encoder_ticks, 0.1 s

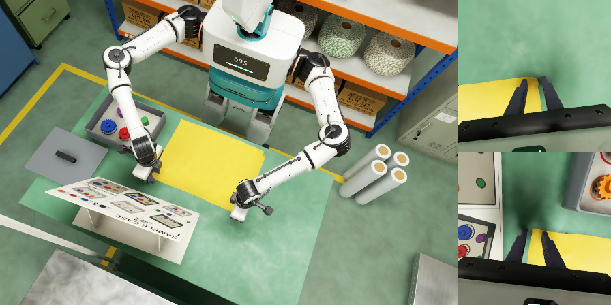R joints 93 27 -106 75 -84 77 -44, 548 -165 14, 0 0 -100, -100 -1 0, 34. L joints 103 28 -122 77 108 -68 134, 545 193 14, 0 0 -100, 100 2 0, 34. Torso joints 301. Base. Camera 858 182 1171, -41 -9 -91, -39 92 8
3110,2356,845,2905,1097,2924,1552,34,3220,2362,657,2927,3281,1276,3569,34,301,0,0,2048

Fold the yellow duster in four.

3106,2356,843,2904,1095,2920,1552,0,3217,2362,656,2926,3280,1279,3568,0,301,0,0,2048
